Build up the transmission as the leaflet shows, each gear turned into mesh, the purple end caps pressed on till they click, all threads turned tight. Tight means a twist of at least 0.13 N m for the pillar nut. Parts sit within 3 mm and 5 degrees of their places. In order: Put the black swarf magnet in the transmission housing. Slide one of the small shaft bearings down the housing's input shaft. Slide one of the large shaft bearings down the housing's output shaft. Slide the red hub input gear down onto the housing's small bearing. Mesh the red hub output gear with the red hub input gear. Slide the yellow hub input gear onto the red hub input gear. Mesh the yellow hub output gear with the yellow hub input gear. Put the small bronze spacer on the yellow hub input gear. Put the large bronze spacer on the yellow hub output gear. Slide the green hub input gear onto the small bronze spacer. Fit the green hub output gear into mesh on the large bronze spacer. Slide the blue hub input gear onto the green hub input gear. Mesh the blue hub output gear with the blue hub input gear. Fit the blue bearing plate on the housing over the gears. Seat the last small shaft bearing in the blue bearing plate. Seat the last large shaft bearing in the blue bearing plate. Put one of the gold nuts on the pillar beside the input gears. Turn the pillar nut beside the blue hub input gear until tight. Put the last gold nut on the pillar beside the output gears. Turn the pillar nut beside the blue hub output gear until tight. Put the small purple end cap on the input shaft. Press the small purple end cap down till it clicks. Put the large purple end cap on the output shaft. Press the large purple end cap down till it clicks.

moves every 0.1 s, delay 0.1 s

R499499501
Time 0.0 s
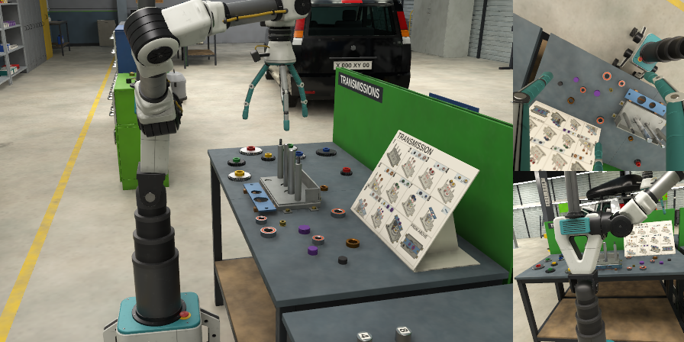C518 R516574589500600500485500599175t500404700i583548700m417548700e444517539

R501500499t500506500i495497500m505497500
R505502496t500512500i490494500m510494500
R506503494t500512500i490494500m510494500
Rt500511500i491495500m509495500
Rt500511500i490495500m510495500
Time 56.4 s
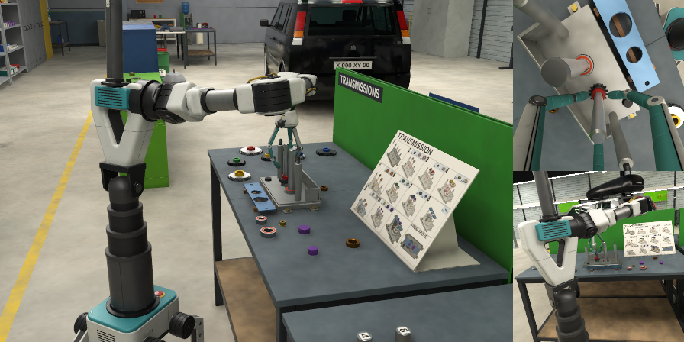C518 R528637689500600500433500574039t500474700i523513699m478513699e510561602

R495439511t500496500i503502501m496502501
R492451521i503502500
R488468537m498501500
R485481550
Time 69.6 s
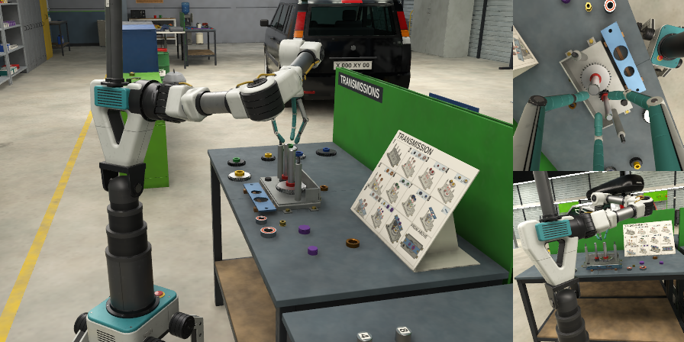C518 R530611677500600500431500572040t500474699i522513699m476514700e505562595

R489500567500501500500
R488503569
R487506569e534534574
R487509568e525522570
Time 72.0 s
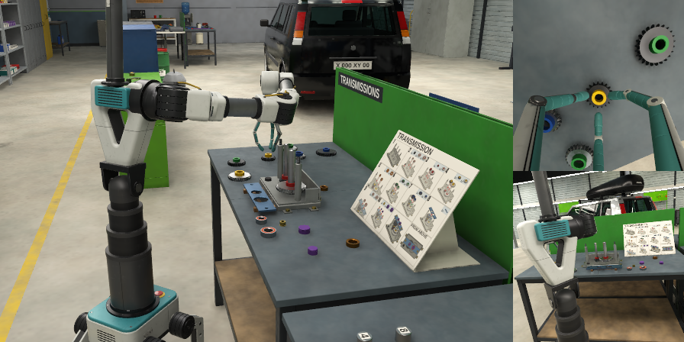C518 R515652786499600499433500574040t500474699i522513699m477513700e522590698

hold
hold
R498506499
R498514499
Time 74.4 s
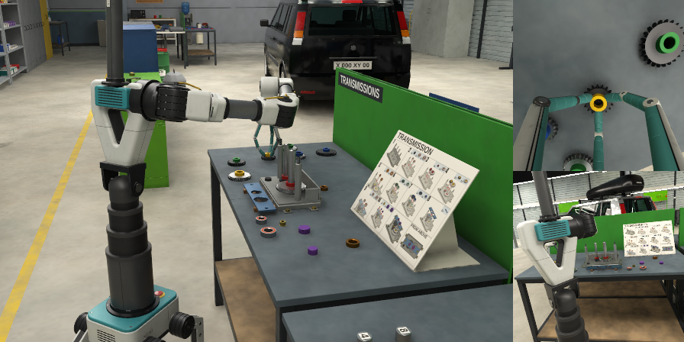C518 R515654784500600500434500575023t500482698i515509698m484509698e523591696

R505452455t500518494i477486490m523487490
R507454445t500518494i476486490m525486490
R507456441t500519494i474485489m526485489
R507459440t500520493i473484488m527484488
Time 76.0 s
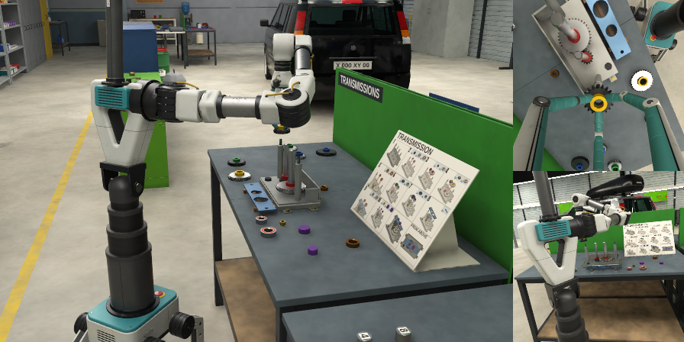C518 R526609709500600500434500575023t500483698i515510698m484509698e527575632

R506500444
R505503457e477497453
R502503472
hold
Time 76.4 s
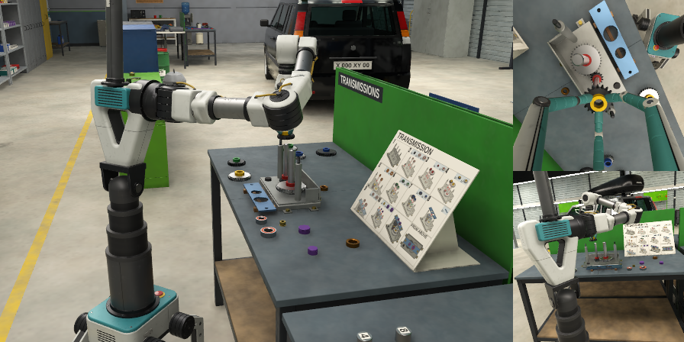C518 R528610691500600500434500575023t500483698i515510698m484509698e518572612

R499499494
hold
hold
Ri471483486m530484486
R499499500
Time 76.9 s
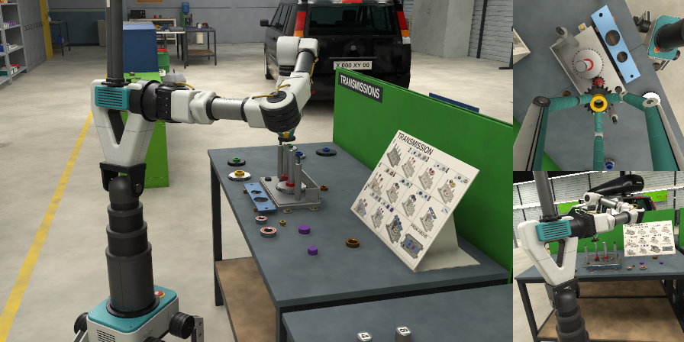C518 R528610689500600500433500575023t500483698i515510698m484509698e516573608

R499505500
R498512500500499500500
R498518500
R498523500500498500500
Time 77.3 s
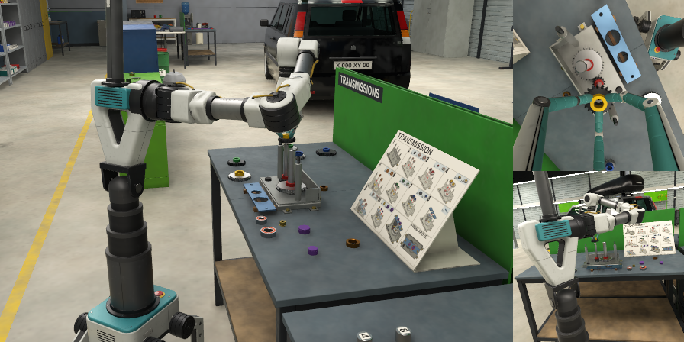C518 R528612689500600500433500575023t500483698i515510698m485510698e516572607

R498532500500496500500
R498543500500494500500
R498550499501493500500
R498551500501493500500
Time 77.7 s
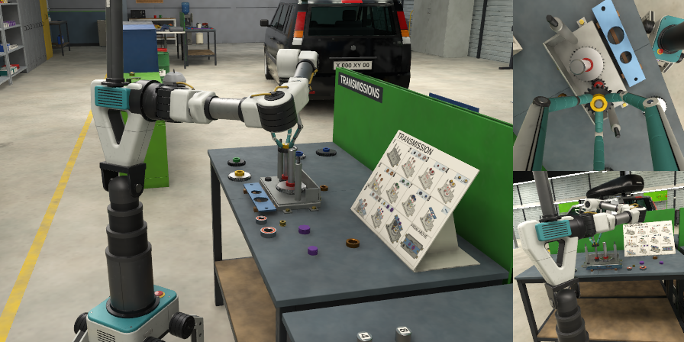C518 R528622689500600499431500572023t500483698i515510698m485510698e514572604

R499543500501494500500e494502491
R499533500
R498524500500498499500
R498518500500499499500t500515495i477487490m522487491
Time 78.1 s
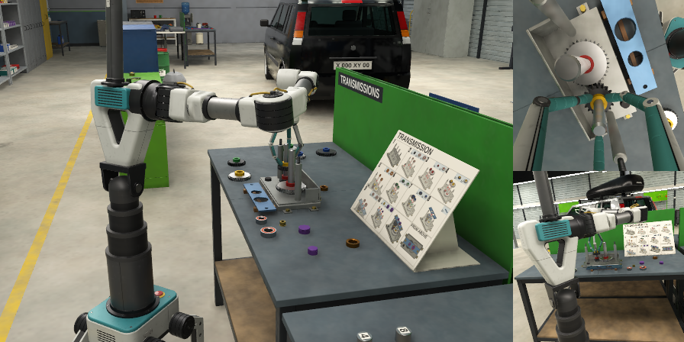C518 R528639689499600500426499567023t500483698i516509698m485510698e512572602

Rt500505499i492496498m508495498
Rt500499500i501500500m500501500
Rt500499500i501501500m499501500
Rt500499500i501501500m499501500
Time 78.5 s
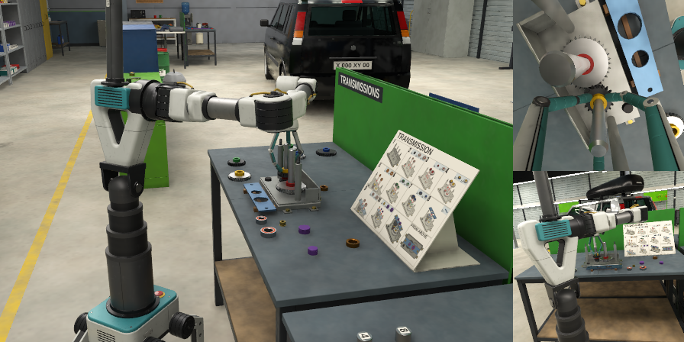C518 R528643689500600500425500566025t500481698i517510699m484510699e512572601

Rt500498500i502501500m498501500
Rt500497500i503502500m497502500
Rm497502500
Rt500500499
R499491499i502501500m498501500
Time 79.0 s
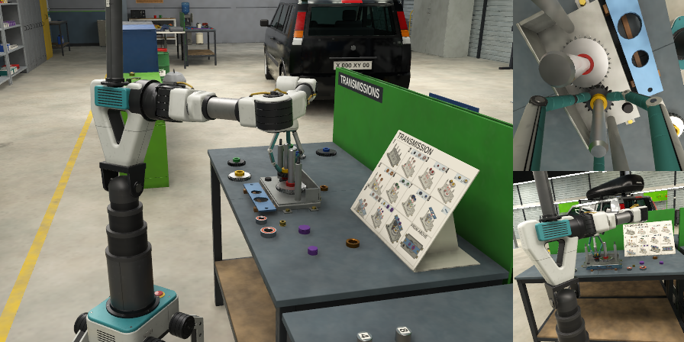C518 R528643689500600500425500566033t500477698i520512698m481512698e512572601

R499478499t500501500
R499460500t500499501
R498443500t500497502i501501501m499500501
R496435502t500493501i505503501m495502501
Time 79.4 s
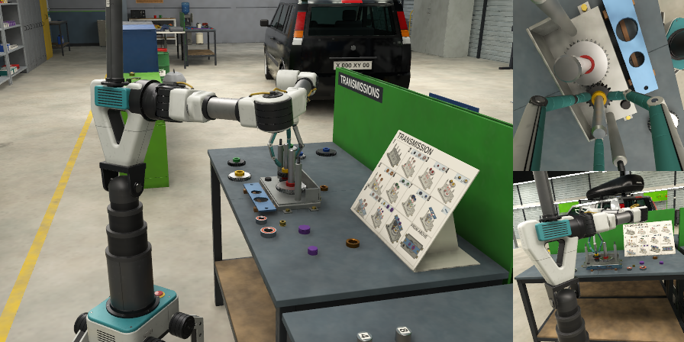C518 R528635689500600500425500566035t500477698i521513698m479513698e512572602

R493434504t500493501m495502501
R486444510
R477460518500499500500
R467482526
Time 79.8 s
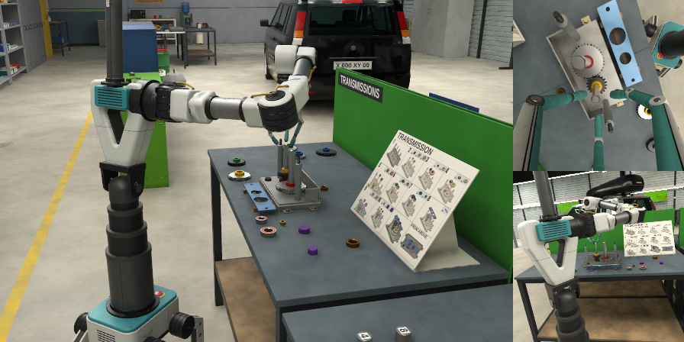C518 R526616691500600500425500566047t500470700i526515699m475515700e515572606

R458504534500498500500m499500500
R453522538499498500500
R452534539
R452541538500498501500
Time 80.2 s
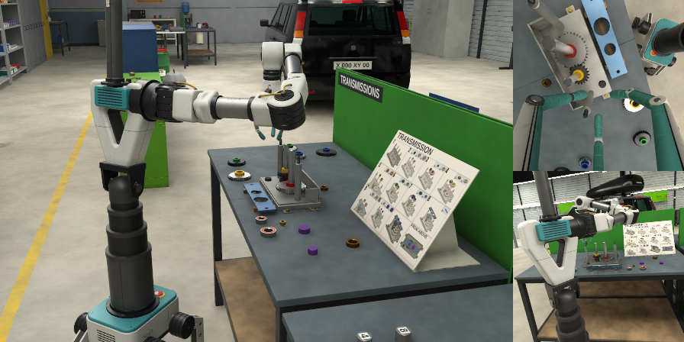C518 R513617702501600500424501565047t500470700i526515699m474515700e521573617

R453543537501498501500
R453544536501498501500e512512540
R454544537501498500500e511514546
R456545535e510515544
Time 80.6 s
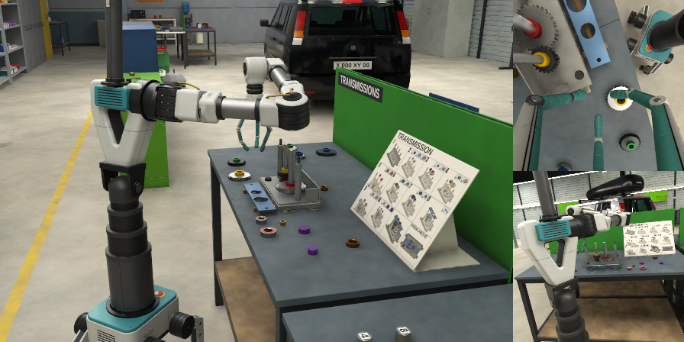C518 R499631714500600500423500563047t500470700i526515699m474515700e527578631

R461547531500498500500
R470544523
R480537515
R489525507
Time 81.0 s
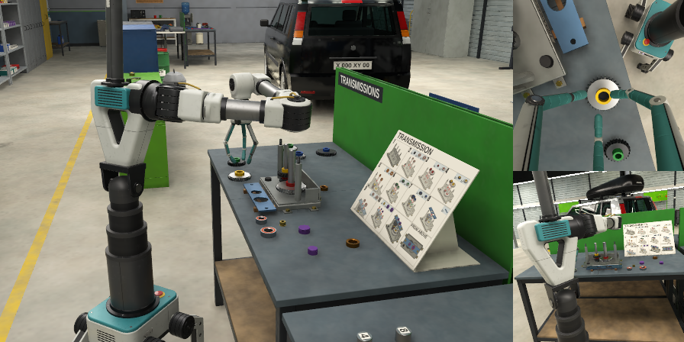C518 R487647724500600499421501562047t500470700i526515699m474515700e530583648

R494514502
hold
hold
hold
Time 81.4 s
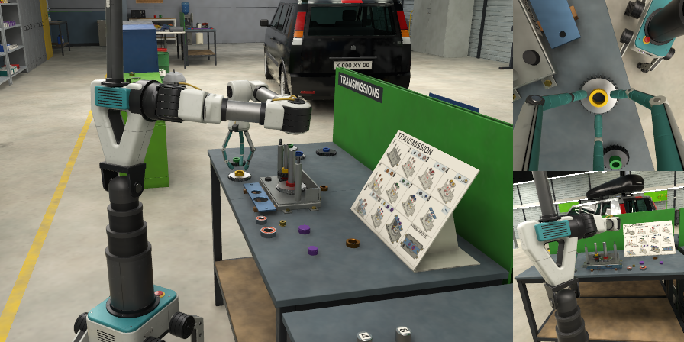C518 R485652726500600500421500562047t500470700i526515699m474515700e530586650

hold
R499506500
R498513500
R498517500
R498515500
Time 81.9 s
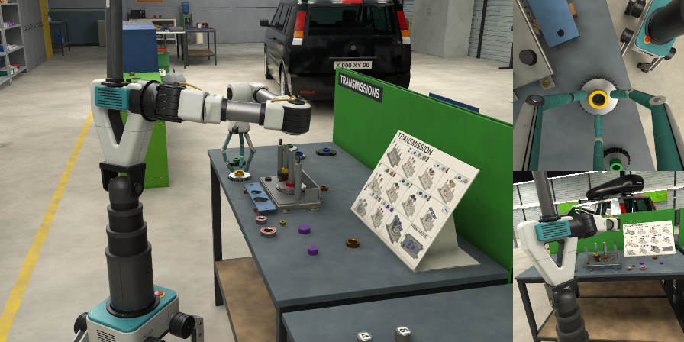C518 R485655726500600500421500562047t500470700i526515699m474515700e530586650

R499510500
hold
hold
Rt500503500i498498500m503499500
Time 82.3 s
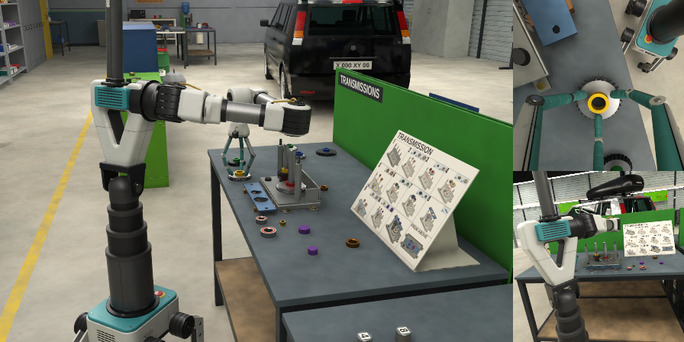C518 R485658726500600500421500562047t500470700i526515699m474515699e530588650

Rt500509500i493496500m507496500
Rt500503499i497498499m504498499
Rt500513496i484490495m517490495
Rt500524492i470483488m530482488
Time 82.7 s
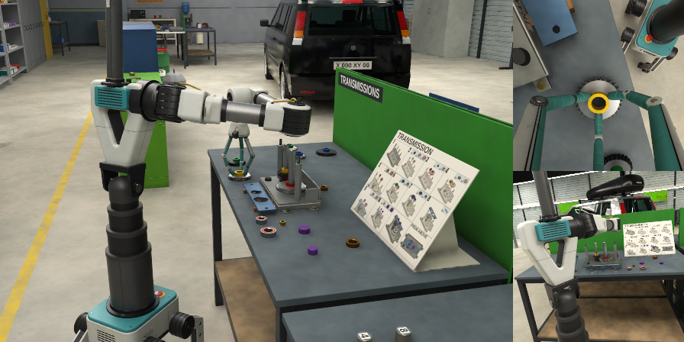C518 R485658726500600500421500562033t500477698i520512698m480512699e530588650

Rt500532488i461477481m540477481
hold
Ri462478482
Rt500527491i466480485m535480484
Rt500520494i473484490m527484489
hold
Ri473484489
Rm528484489
R499492498
R501481496
R506467491500501500500t500522493i471483488m530483488
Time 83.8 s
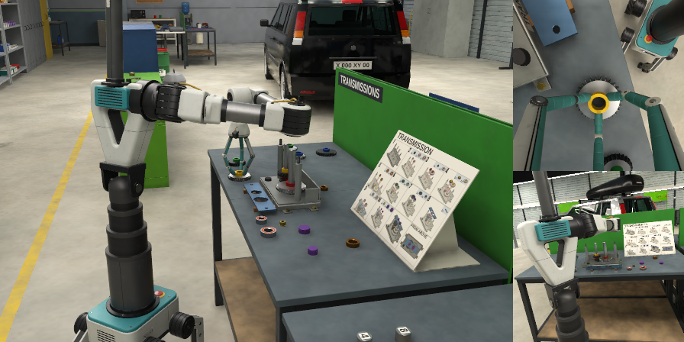C518 R486658726500600500421500562031t500479698i519511698m481511699e530588650

R512453484t500525491i467481485m534481485
R519445476500502500500t500528490i463479483m537478482
R524443470500503500500t500530489i461478481m539477481
R527444467500503500500
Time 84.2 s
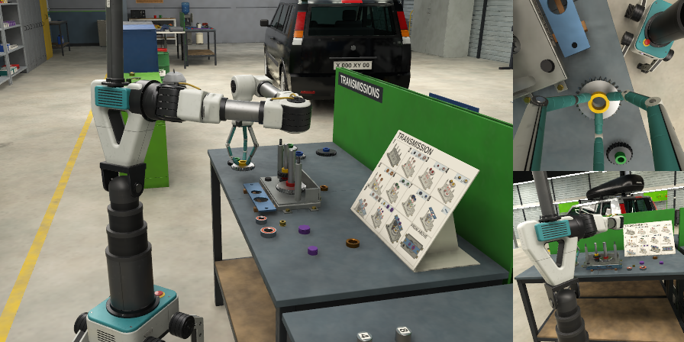C518 R490644720500600500422500563030t500479698i519511698m481511699e529583644

R528446465500503500500
R529448465500503500500
R529448464500504500500
R529449464
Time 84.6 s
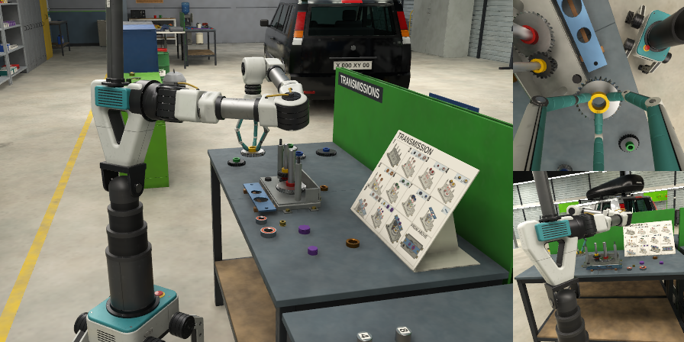C518 R500627709499600500425499566030t500479698i519511698m481511699e526577629

R530450464499504499500
R531455462499503499500
R534462458499504499500
R538471454500504500500e476495457
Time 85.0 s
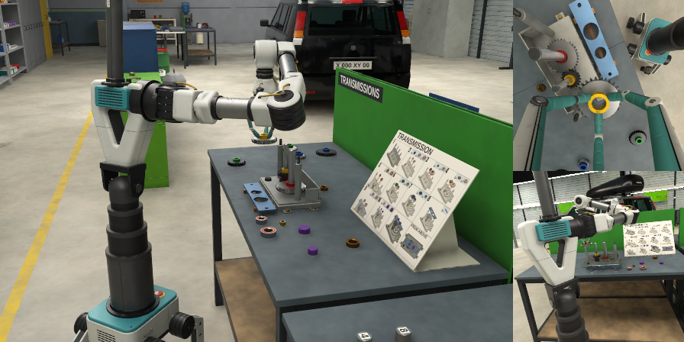C518 R510612697500600500427500569030t500479698i519511698m481511699e521573617

R540482451500505500500e471494453
R540491451500505500500t500529489m540478480e467489452
R537498455500504499500e465482455
R531501462499503499500e467477461
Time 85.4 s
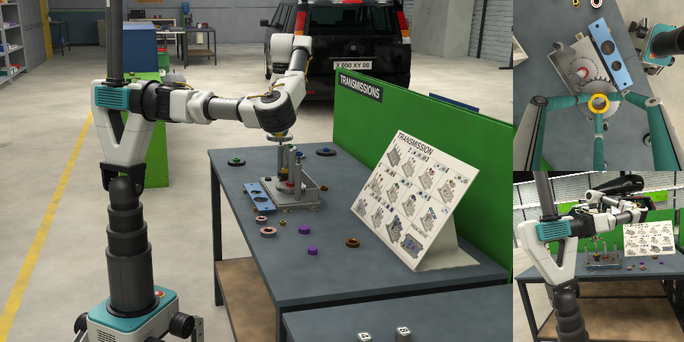C518 R524608681499600501431499572030t500479698i519511698m481511699e512571603

R523503471499502499500e473477472
R515503481499502499500e480481481
hold
hold
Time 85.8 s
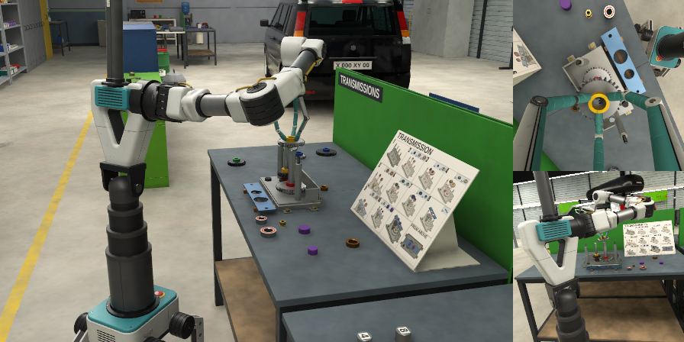C518 R532610672499600500433500574030t500479698i519511698m481512699e503564593

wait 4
R497496500
hold
hold
hold
R498503500e495494496
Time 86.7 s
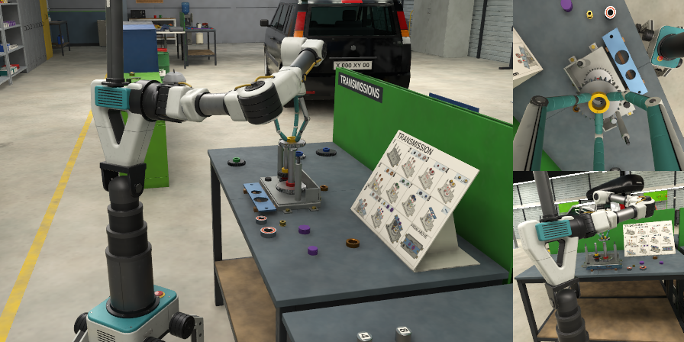C518 R532610671500600500433500574030t500479698i519511698m481512699e502563592

R498510500e491488493
R498517500
R498522500
R498532500501501500500t500528490i460479480m539477480
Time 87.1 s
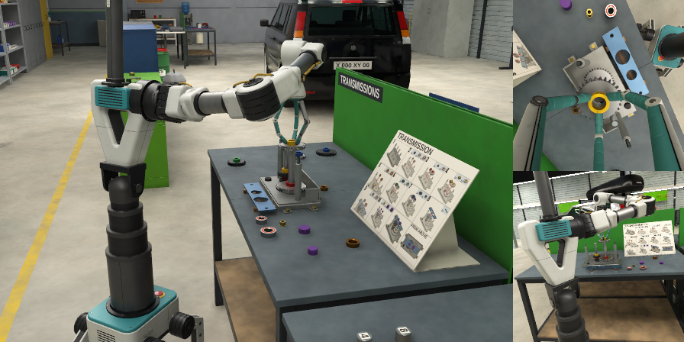C518 R532614671500600500433500574030t500479698i519511698m481512699e500560590

R499542500501502500500
R498550500501503500500
R498551500500503500500e498503497
R498544500
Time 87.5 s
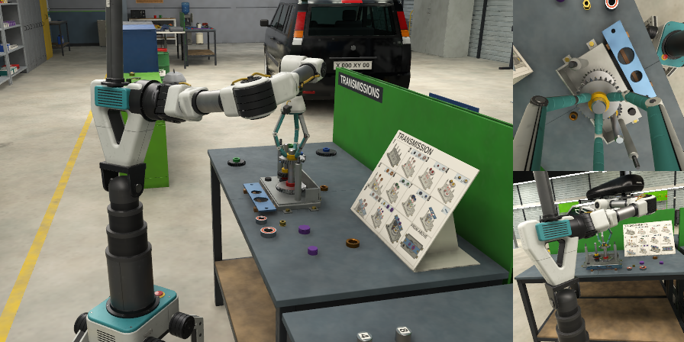C518 R532628671500600500435500576030t500479698i518511698m481511699e498559589

R498534500500502499500
R498524500
R498518500t500521493i470483487m531483486
Rt500507498i489494497m511494497
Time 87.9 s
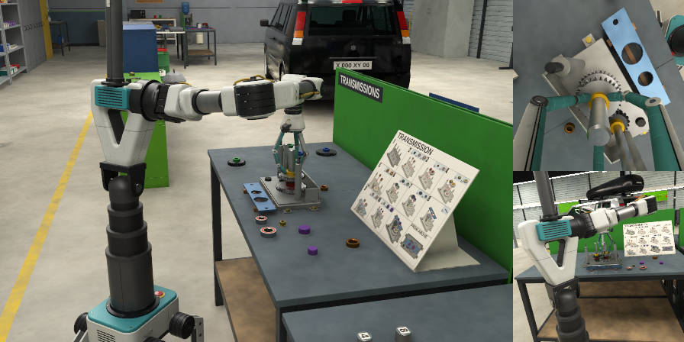C518 R532640671500600500436500577030t500479698i518512698m481511699e498560589

Rt500499500i501500500m499500500
Rt500499500i501501500m499500500
Rt500499500i501501500m499501500
Rt500499500i501501500m499501500
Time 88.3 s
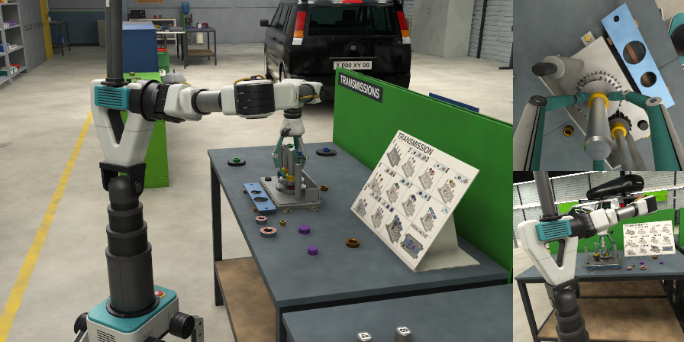C518 R532643671500600500437500577035t500476698i521513699m479512699e498560589

Rt500496500i504503500m496503500
Rt500494501i505502500m496503500
hold
Ri502500501
R499496500t500502501i499499501m502499501
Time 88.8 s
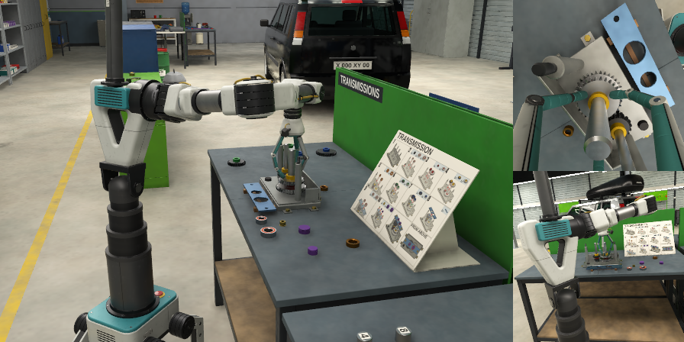C518 R532643671500600500437500577046t500470699i525515699m475515699e498560589

R499485500t500503499i496498499m505497499
R499470500t500514496i482490494m518489494
R498452500t500526492i468482488m531481488e498500499
R498440500t500497502i504502502m495502502e500501500
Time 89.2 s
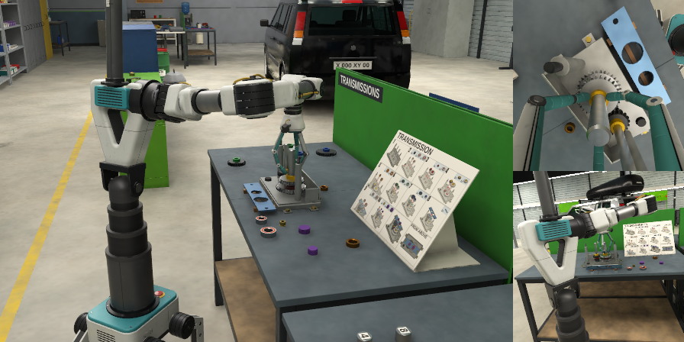C518 R532637671500600500437500577022t500481696i515509696m486508696e498560589

R501434501500499500500t500490504i511505504m490506504e505503504
R504435503500497500500t500488503i512505503m488508503
R511450509500493501500t500496501i505502501m495503501
R520467516500488501500t500501500i499500500m500500499e521497523
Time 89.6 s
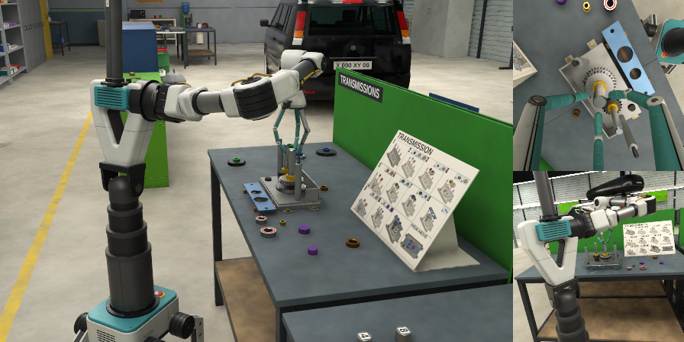C518 R533617672500600500435500576043t500472700i525514700m476514700e499560590

R530488522500483500500m502499500e524500527
R536506526499480500500
R537525527500480499500
R535539526500481499500
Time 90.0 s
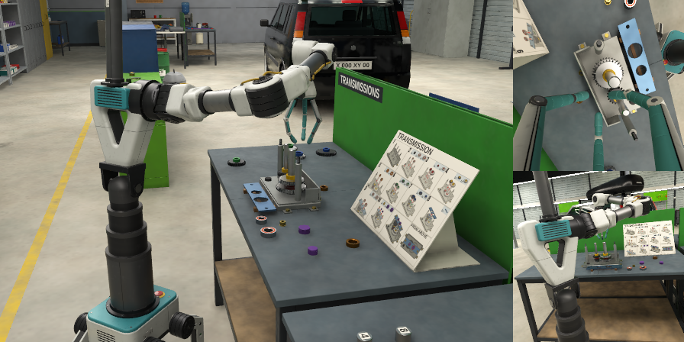C518 R543614679499600500422499563040t500474700i523513700m477513700e507561598

R532548523500483499500
R529553520500484499500
R527555520500485499500
R526557519501485499500
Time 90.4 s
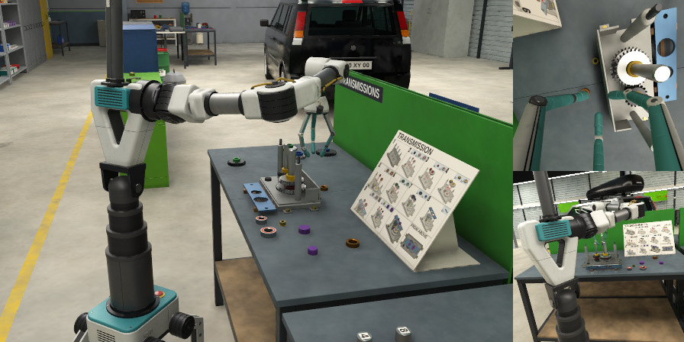C518 R554630686499600500411499546040t500474700i523513700m477513700e514566606

R522556517501487499500
R518553513501490499500
R512544509500493499500
R506533505
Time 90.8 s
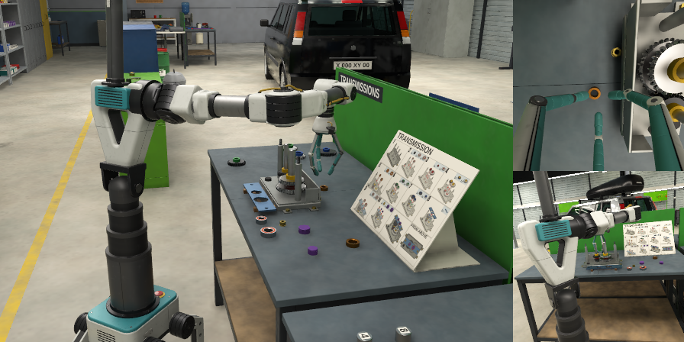C518 R562648692499600500406499533040t500474700i523513700m477513700e519571613

R502519502
hold
hold
hold
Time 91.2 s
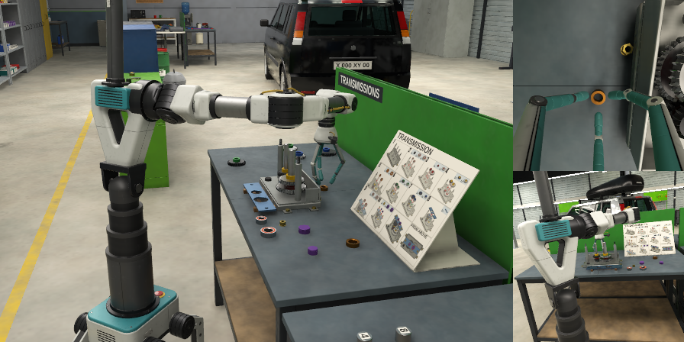C518 R563655693500600500405500531040t500474700i523513700m477513700e520573615

hold
R498506499
R498513499
R498517499
R499516500
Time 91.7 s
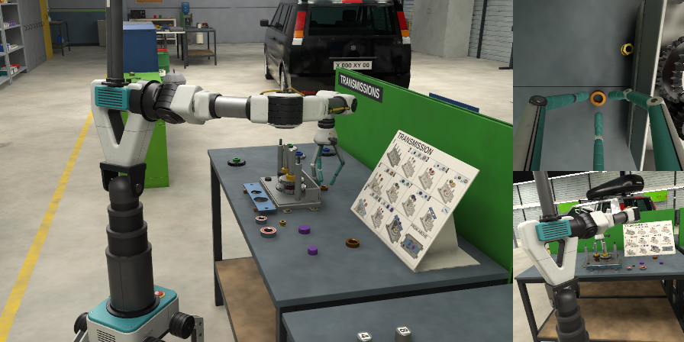C518 R563657692500600500405500531040t500474700i523513700m477513700e520573615

R499510500
hold
hold
Rt500504500i497498500m503498500
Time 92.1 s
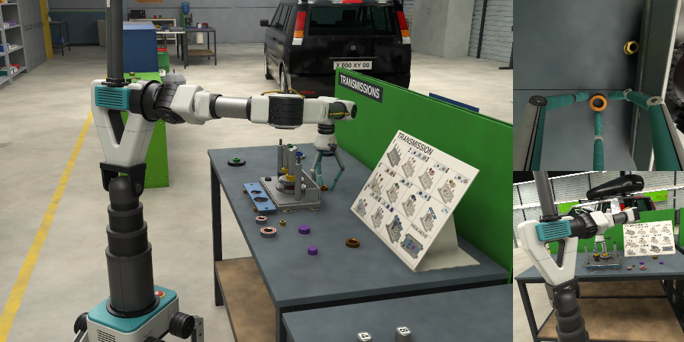C518 R563662693500600500405500531040t500474700i523513700m477513700e520574615

Rt500506500i492495500m508495500
Rt500506500i495497500m505497500
Rt500506500i495497500m505497500
Rt500504499i496498499m504498499
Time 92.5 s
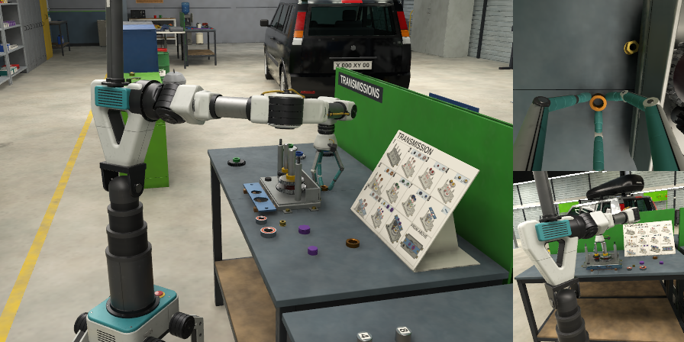C518 R563662693500600500405500531027t500480700i517510700m483510700e520574615

Rt500509497i488493496m512493496
Rt500515494i480488492m520488492
Rt500516494i479487491m522487491
hold
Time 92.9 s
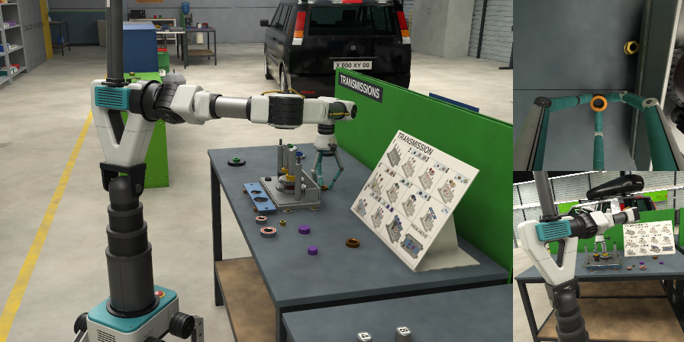C518 R563662692500600500405500531023t500482699i516510699m484510699e520574615

hold
R497486499
R496473499500501500500
R491456499500503500500
R485446498500506500500
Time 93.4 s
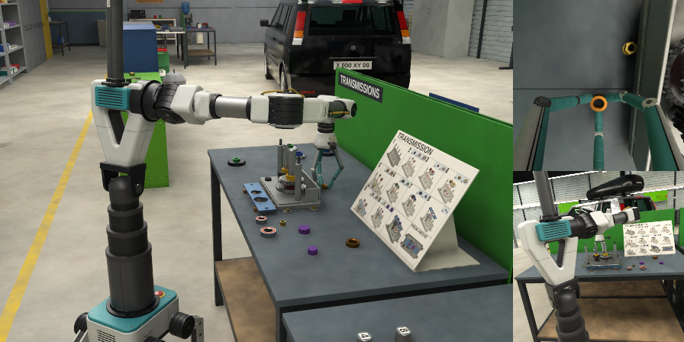C518 R563659692500600500405500532023t500482699i516509699m484510699e520573615

R478442498500509500500
R472441497500511500500e493492488
R469443496500512500500
R467444496500513500500
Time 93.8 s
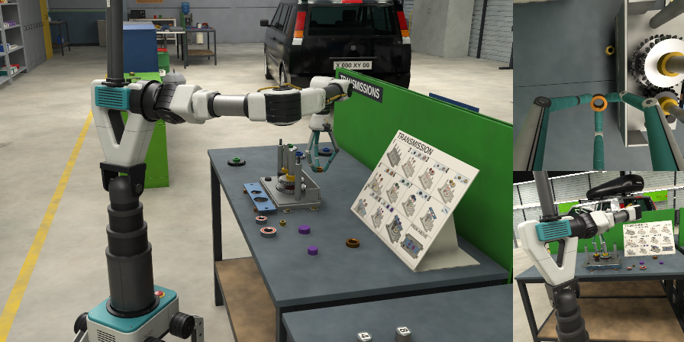C518 R557641692500600500408500540023t500482699i516509699m484510699e518569611

R467444496500514500500
R465445496500514501500
R463449496500515501500
R461456495500516501500t500514495i479488491
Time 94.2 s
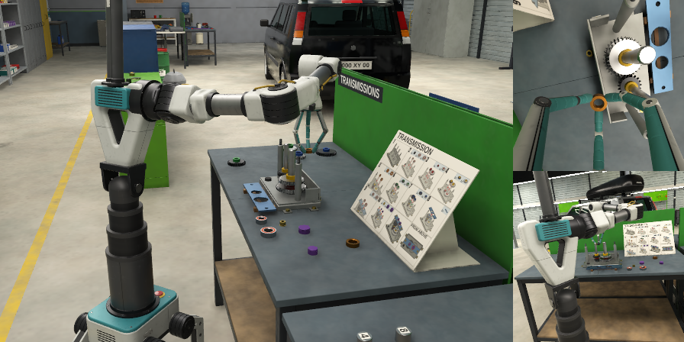C518 R547623691501600500415500553023t500482699i516509699m484510699e516567608

R459470495500517500500
R459484495499517500500e494496491
R466497496499514500500e493496489
R474505497500510501500e493497490
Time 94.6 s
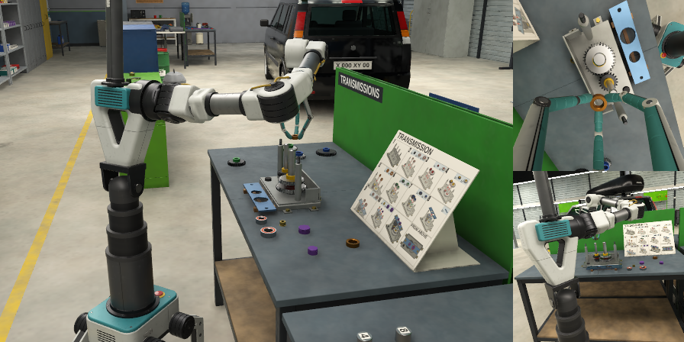C518 R534612689501600500427500568023t500482698i515510699m484509699e514566606

R485506499500506501500
Rt500514496m522489491
R497500500
hold
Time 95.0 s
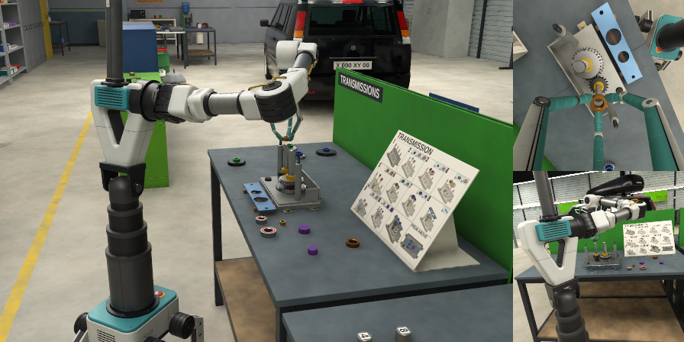C518 R528614689500600500433500574023t500482698i515510699m484509699e513565605

hold
hold
R499505499
R499511499
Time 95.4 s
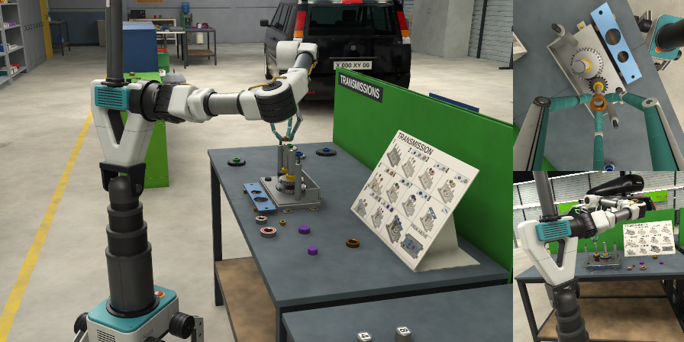C518 R528614689500600500433500575023t500482699i515509699m484510699e513565605

R499518499
R498523499
R498532500
R498541500
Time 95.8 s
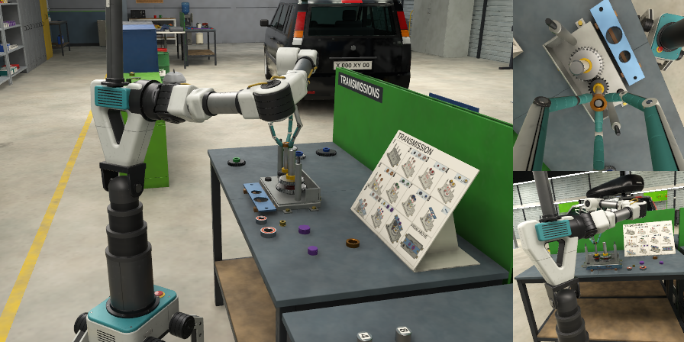C518 R528620689500600500433500575023t500482699i515509699m485510699e512564603

R498545500
R499543499
R499534499
R498524499t500510497i484492494m517491494
